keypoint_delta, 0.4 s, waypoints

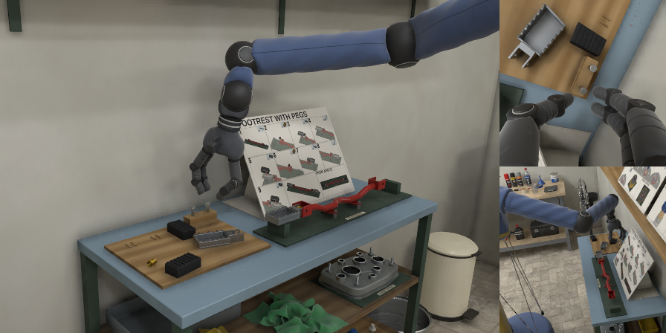R -85 436 1270, -22 97 10, -87 -24 44, 30, tips 0 -27 176, 15 25 178, -15 25 178. Camera 1370, 1 28 96, 100 -3 0

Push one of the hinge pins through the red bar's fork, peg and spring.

R465524511550496477555520474t500502501i500499500m500499500
